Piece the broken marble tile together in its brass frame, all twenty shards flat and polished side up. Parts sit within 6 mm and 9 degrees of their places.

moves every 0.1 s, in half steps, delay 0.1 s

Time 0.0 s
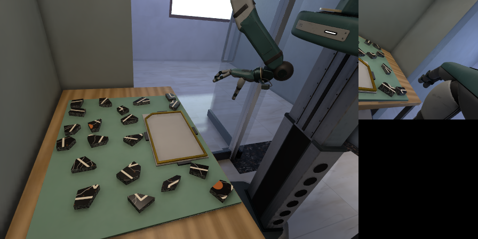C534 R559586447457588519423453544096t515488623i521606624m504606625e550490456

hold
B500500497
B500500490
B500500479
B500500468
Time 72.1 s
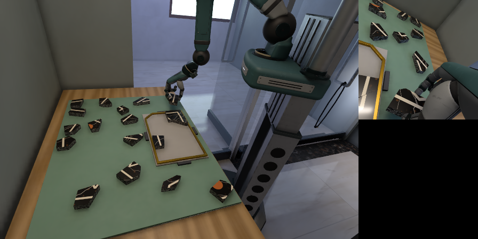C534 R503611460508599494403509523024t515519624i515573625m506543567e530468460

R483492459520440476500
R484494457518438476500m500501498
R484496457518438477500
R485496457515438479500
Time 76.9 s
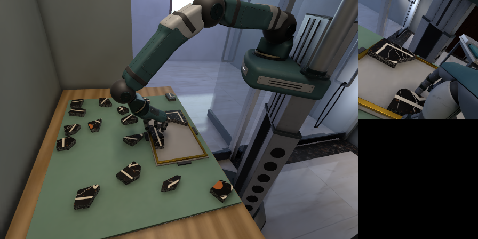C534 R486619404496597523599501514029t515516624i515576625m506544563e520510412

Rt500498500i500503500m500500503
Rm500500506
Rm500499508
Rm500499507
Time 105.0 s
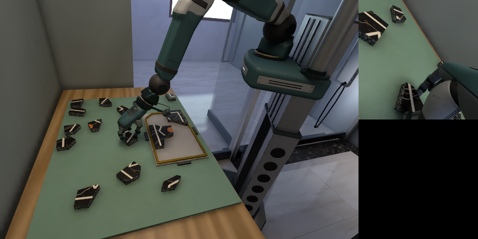C534 R462622393489598515419500441019t516523624i515570625m507544565e523489419

R503500495521464517500
R505502497520466521500i501490498m500501498
R504502499521466524500
R506502499521466525500
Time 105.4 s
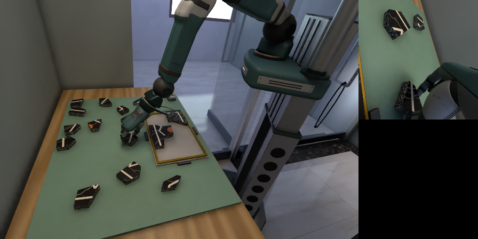C534 R462622392472593524434500425019t516524624i515570625m507544563e523490417

R506502499520468527500
R506504499518472529500
R506504499517474531500
R506504501515476530500
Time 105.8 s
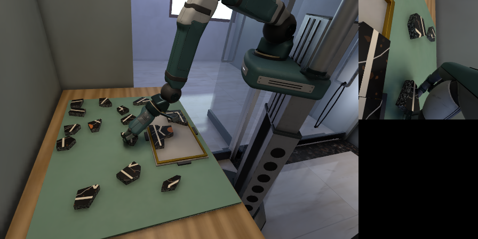C534 R462622392445579527456500410018t516524624i515569625m507545562e523493415

R506504501512482526500t500506499i501493499
R504502501506490516500t500502500i500498500
Rt500499500i500501500
Rt500497500i500503500
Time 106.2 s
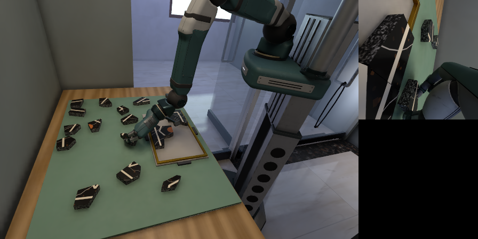C534 R462622392433569526464500407019t515523624i515570625m507545562e522496414

Rt500495500i500505500
Rt500493500i500507500m500499505
Rt500495500m500499506
Rm500501507
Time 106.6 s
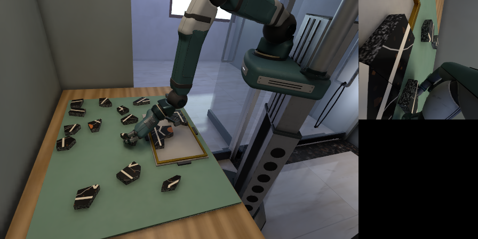C534 R462622392433570526464500407027t515518624i515576625m507544565e522496414

Rm500500506
Rm500500505
Rm500499504
hold
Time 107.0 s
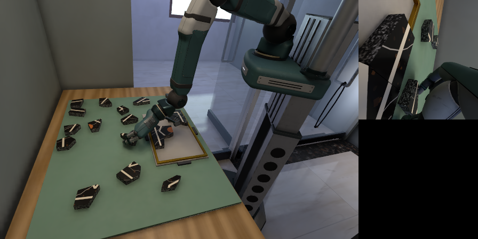C534 R462622392433570526464500407029t515516624i515578625m507544572e522496414

hold
R500486500
R500472500
R500478500
hold
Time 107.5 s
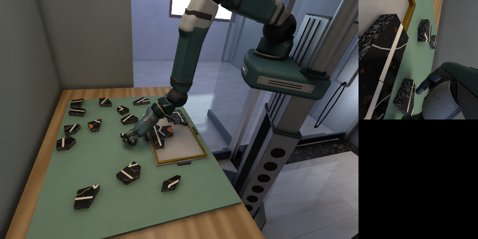C534 R462618392433569526464500407029t515516624i515578625m507544574e523493415

hold
hold
Rt500497501i501504501m499500505
Rt500488502i502512502m499503521
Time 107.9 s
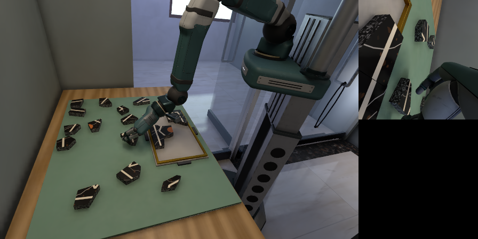C534 R462618392433570526464500407029t515516624i515578625m507544574e523493415

Rt500479500i505522500m498524542
Rt500478498i505522498m498555545
Rt500482497i504514498m499553530
Ri502508498m500541510
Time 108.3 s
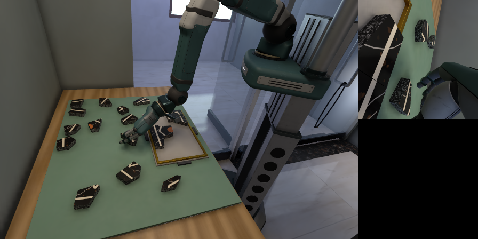C534 R462618392433570526464500407067t515498625i519598626m504564615e523493415

Rm500519500
hold
hold
R500492502495504497500m500501500
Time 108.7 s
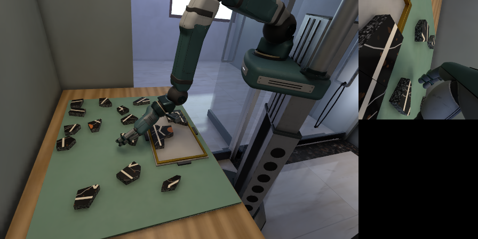C534 R462618392433570526464500407096t515488623i521606624m504606625e523493415

R498480501485512492500t500503501i500499501m500498500
R498474501475522486500t500510501i500490501m500488500
R495478503466530480500t500509501i500491501
R495484503460536476500m500495500
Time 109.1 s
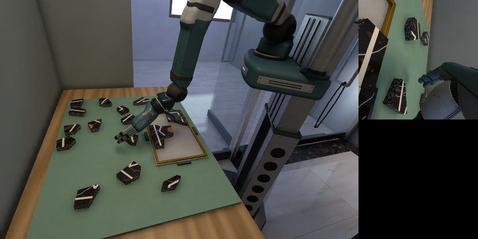C534 R462615392440576524455493411096t515491624i521603625m504603625e524489416

R493488504457538475500t500501500m500499500
R495490505457540475500t500506501i500496501m500497500
R495492505457540475500t500502500i500498500m500499500
R494496507456542477500t500506501i500496501m500499501
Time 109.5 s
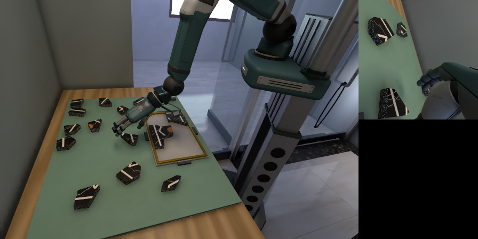C534 R462613392460591513430479432083t515497624i521596625m504596625e525486418

R494498507458542478500t500508500i500495500m500498500
R496498507458542478500t500499500i501500500m500499500
R496498507458542480500
R498502508458544480500m500501500
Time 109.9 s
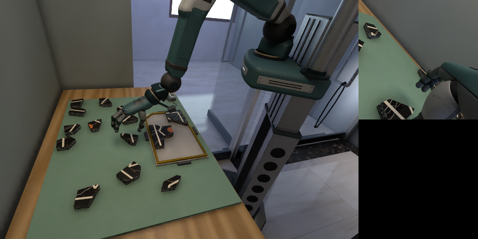C534 R461612393479597489408476469074t515503625i521592626m504593625e524485421

R498506508458544480500
R498508508458544480500
R498510508460542480500
R499514506463538483500
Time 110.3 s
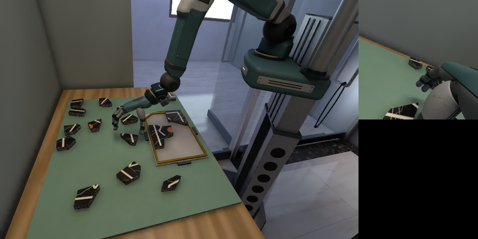C534 R461613393486593467401486502079t515500625i522594626m504594625e523486423

R501518506470532487500
R501514504480520491500
hold
R500502502498502500500
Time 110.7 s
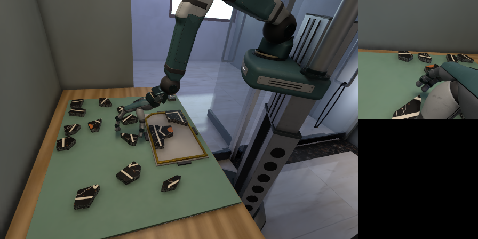C534 R461616393485585450404499527079t515500625i522594626m504594625e521489423

R500500502
hold
R500504500
R502512500502498499500
